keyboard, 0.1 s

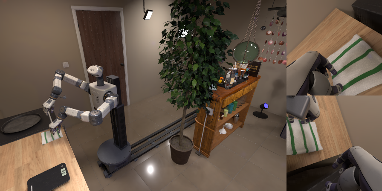R -897 748 1188, -29 96 5, -26 -3 -97, 20, tips 15 22 124, 15 72 126, 6 43 74, -10 41 65, -21 39 59. L -779 846 1024, -4 100 -7, 80 7 60, 13, tips 15 -27 124, 15 -66 125, 6 -43 75, -10 -41 66, -21 -39 59. Base. Camera 1801, -1 44 90, 100 2 0

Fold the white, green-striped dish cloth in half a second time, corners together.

R> a1 w1 e1 L> d5 f5 w1 q2 x1
